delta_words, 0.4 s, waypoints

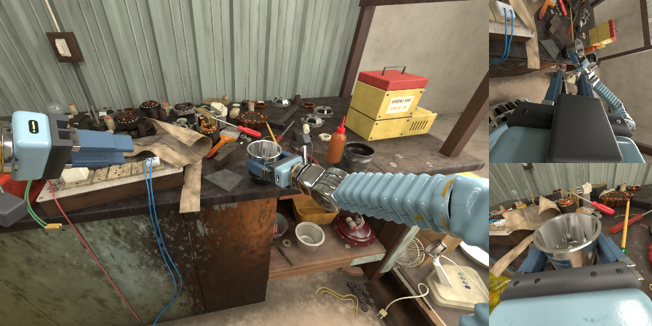R 56 343 516, -59 18 79, 80 0 60, 87. L -209 185 305, 63 42 65, 67 -71 -19, 32. Camera 416, 0 57 82, 100 0 0

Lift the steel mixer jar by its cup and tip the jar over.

R up 2 close 10 L right 3 away 2 tipaway 1 cw 1 tipleft 2
